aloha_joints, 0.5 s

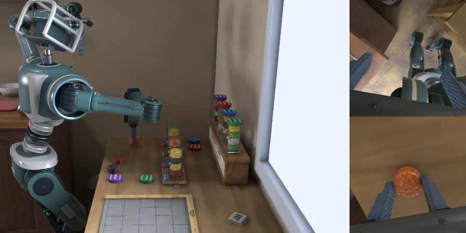R joints 80 34 -90 115 -100 88 -71, 383 -95 46, 1 0 -100, -48 -88 0, 43. L joints 13 135 32 114 -28 103 -139, 241 258 414, 0 0 -100, 0 -100 0, 110. Torso joints 398. Base. Camera -446 -1796 761, 50 81 -31, 85 -52 2
[0.226, 2.362, 0.564, 1.998, -0.490, 1.790, -2.430, 1.00, 1.398, 0.601, -1.574, 2.004, -1.749, 1.537, -1.240, 0.39, 0.398, 0.000, 0.000, 0.000]

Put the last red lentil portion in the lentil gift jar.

[0.225, 2.363, 0.564, 1.998, -0.490, 1.790, -2.430, 1.00, 1.568, 0.630, -1.433, 1.890, -1.535, 1.700, -1.384, 0.37, 0.398, 0.000, 0.000, 0.000]
